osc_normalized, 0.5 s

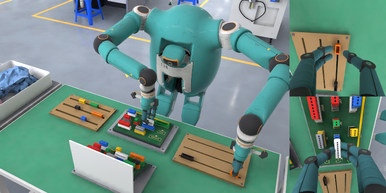R 455 12 81, -7 0 -100, -100 0 7, 10, tips 0 -13 145, 12 13 147, -12 13 146. L 532 424 54, -4 1 -100, 100 0 -4, 26, tips 0 22 145, 12 -21 147, -12 -21 146. Base. Camera 1302 400 880, -73 -35 -58, -44 90 2

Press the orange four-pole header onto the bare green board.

[-0.005, 0.004, -0.013, 0.000, 0.000, 0.000, 1.00, 0.000, 0.000, 0.000, 0.000, 0.000, 0.000, 0.000, 0.000, 0.000, -0.003, -0.001, -0.006, 0.000, 0.000, 0.000, 0.60, 0.000, 0.000, 0.000, 0.000, 0.000, 0.000, 0.000, 0.000, 0.000, 0.000, 0.000, 0.000]
